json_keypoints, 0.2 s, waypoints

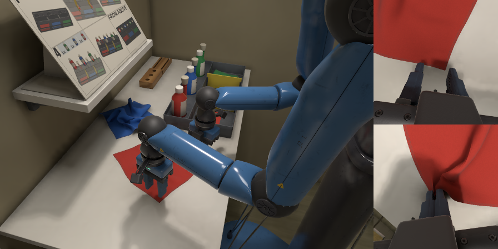R 316 -118 27, 2 5 -100, 92 -39 0, 4. L 415 87 46, 0 0 -100, -93 36 0, 40. Base. Camera 215 583 704, 17 -77 -62, -97 -24 3
{"right": {"points": [313.4, -123.2, 146.7, 304.4, -113.0, 26.9, 326.6, -122.3, 26.8]}, "left": {"points": [414.2, 86.5, 166.0, 386.7, 97.5, 46.0, 442.6, 76.0, 46.1]}, "base": [0.0, 0.0, 0.000]}

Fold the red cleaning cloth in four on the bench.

{"right": {"points": [313.3, -123.1, 146.8, 303.6, -112.7, 26.9, 327.1, -122.5, 26.9]}, "left": {"points": [417.3, 79.3, 147.4, 389.4, 90.5, 27.4, 445.1, 68.5, 27.4]}, "base": [0.0, -0.1, 0.000]}
